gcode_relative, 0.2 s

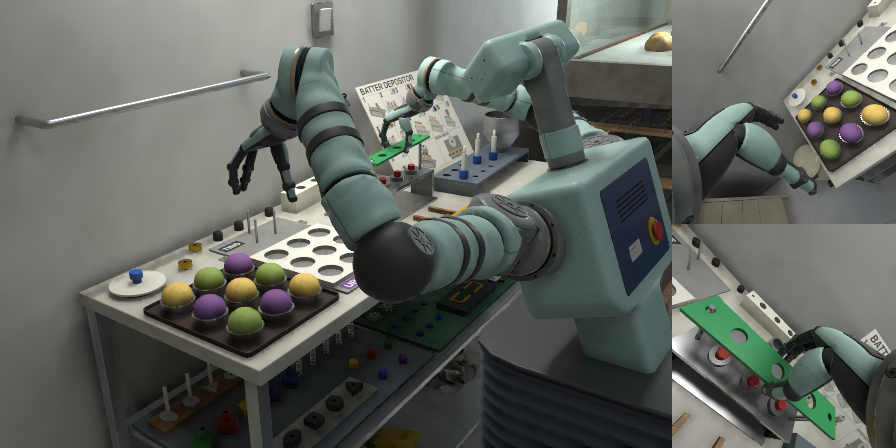R 626 -220 163, 2 -1 -100, 100 5 2, 38, tips 13 12 105, 20 63 105, 5 63 105. L 419 422 272, 0 0 -100, -100 -9 0, 81, tips 13 10 103, 18 -89 104, 3 -90 105. Base. Camera -279 1090 592, 60 -71 -37, -77 -63 -4

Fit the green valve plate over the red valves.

T1 G91 G1 X-0.1 Y0.0 Z-4.5 A0.0 B0.0 C0.0 S23.8
